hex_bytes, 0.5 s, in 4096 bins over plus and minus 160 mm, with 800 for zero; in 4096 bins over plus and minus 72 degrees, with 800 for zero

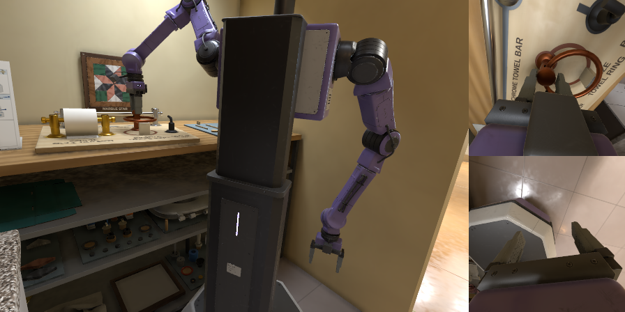R 413 662 841, 0 100 0, 90 0 -43, 94. L -423 124 1089, 2 100 0, 65 -1 -76, 40. Base. Camera 1082, 2 27 96, 100 -7 0

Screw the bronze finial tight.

8008008008008008000008047FB8007FE7FE1F393D800800800
